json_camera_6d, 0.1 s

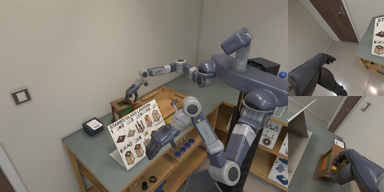R -90 44 1449, 5 87 49, -92 23 -32, 28, tips 15 25 125, 23 68 125, 6 68 125, -10 41 66, -22 39 58. L 75 231 801, 5 87 49, 96 -17 20, 96, tips 15 12 123, 21 -106 124, 4 -106 125, -13 -107 122, -28 -104 102. Base. Camera 963, -4 -87 -49
{"right": {"position": [-0.090, 0.044, 1.449], "rotation": [0.388, 0.439, -0.810, -0.921, 0.229, -0.317], "gripper": 0.028, "thumb": [0.015, 0.025, 0.125], "index": [0.023, 0.068, 0.125], "middle": [0.006, 0.068, 0.125], "ring": [-0.010, 0.041, 0.066], "little": [-0.022, 0.039, 0.058]}, "left": {"position": [0.075, 0.231, 0.801], "rotation": [-0.260, -0.468, 0.845, 0.965, -0.168, 0.204], "gripper": 0.096, "thumb": [0.015, 0.012, 0.123], "index": [0.021, -0.106, 0.124], "middle": [0.004, -0.106, 0.125], "ring": [-0.013, -0.107, 0.122], "little": [-0.028, -0.104, 0.102]}, "base": [0.000, 0.000, 0.000]}

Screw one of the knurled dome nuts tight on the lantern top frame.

{"right": {"position": [-0.091, 0.044, 1.449], "rotation": [0.627, 0.358, -0.692, -0.778, 0.342, -0.527], "gripper": 0.022, "thumb": [0.015, 0.030, 0.125], "index": [0.023, 0.064, 0.125], "middle": [0.006, 0.064, 0.125], "ring": [-0.010, 0.040, 0.065], "little": [-0.022, 0.039, 0.060]}, "left": {"position": [0.075, 0.231, 0.802], "rotation": [-0.260, -0.467, 0.845, 0.964, -0.168, 0.204], "gripper": 0.096, "thumb": [0.015, 0.012, 0.123], "index": [0.021, -0.106, 0.124], "middle": [0.004, -0.106, 0.125], "ring": [-0.013, -0.107, 0.122], "little": [-0.028, -0.104, 0.102]}, "base": [0.000, 0.000, -0.001]}
